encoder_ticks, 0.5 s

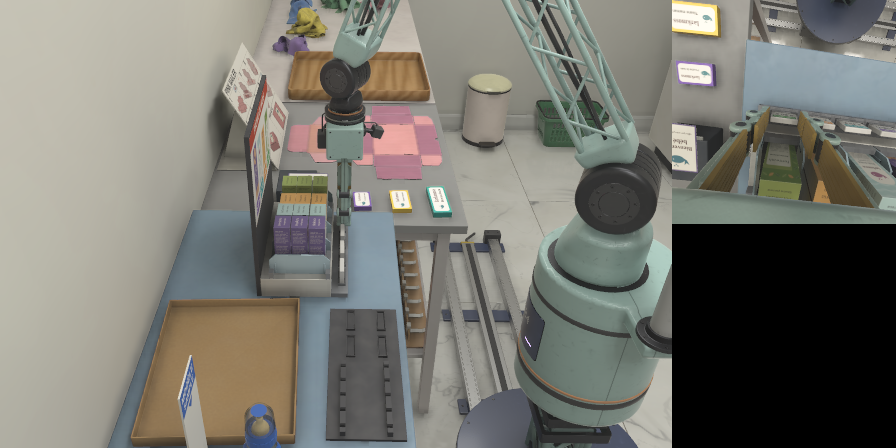R joints 26 30 129 1 22 -27, 549 -249 57, 0 1 -100, 0 100 1, 53. Torso joints 63. Camera 556 1067 914, 1 -83 -56, -100 -1 0
2343,2388,3511,2065,2297,1739,53,63

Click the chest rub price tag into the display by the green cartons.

2305,2277,3504,2045,2412,1797,94,63
